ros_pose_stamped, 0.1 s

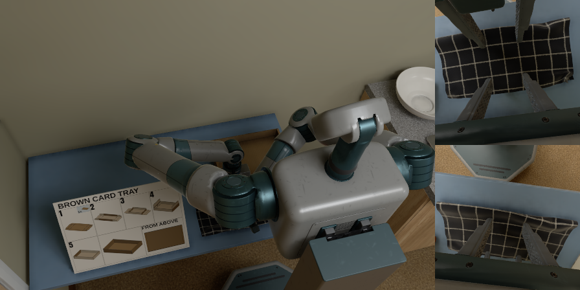R 274 133 30, 19 0 -98, 1 100 0, 64. L 365 134 32, -23 0 -97, 1 100 0, 64. Base. Camera -386 438 1550, 55 -17 -82, -24 -97 4
right_pose: {position: {x: 0.2735, y: 0.1330, z: 0.0303}, orientation: {x: 0.005, y: 0.995, z: -0.001, w: 0.095}}
right_gripper: {position: 0.0638}
left_pose: {position: {x: 0.3648, y: 0.1341, z: 0.0321}, orientation: {x: -0.006, y: -0.993, z: 0.001, w: 0.115}}
left_gripper: {position: 0.0637}
base: {forward: 0.0000, left: 0.0000, turn_left: 0.000}

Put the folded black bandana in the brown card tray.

right_pose: {position: {x: 0.2735, y: 0.1328, z: 0.0285}, orientation: {x: 0.005, y: 0.995, z: -0.001, w: 0.095}}
left_pose: {position: {x: 0.3649, y: 0.1338, z: 0.0292}, orientation: {x: -0.006, y: -0.993, z: 0.001, w: 0.115}}
